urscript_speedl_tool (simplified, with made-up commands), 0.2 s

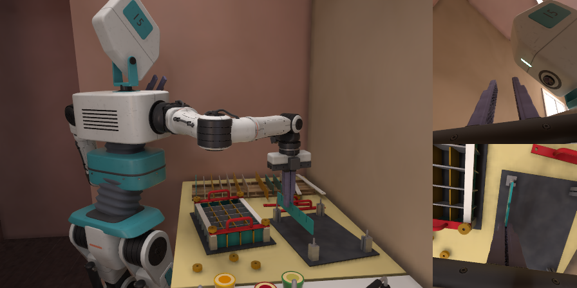R 221 414 998, 0 100 0, 97 0 23, 2. L -230 17 1352, 50 -74 -44, -76 -14 -63, 30. Base. Camera 1347, -1 21 98, 100 3 0

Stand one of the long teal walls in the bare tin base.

right: speedl(in_tool([-0.001, 0.002, 0.006, 0.00, 0.00, 0.00]), a=5)
right: rq_move(255)
left: speedl(in_tool([0.000, 0.000, 0.000, 0.00, 0.00, 0.00]), a=5)
left: rq_move(195)
set_base([0.000, 0.000, 0.00])
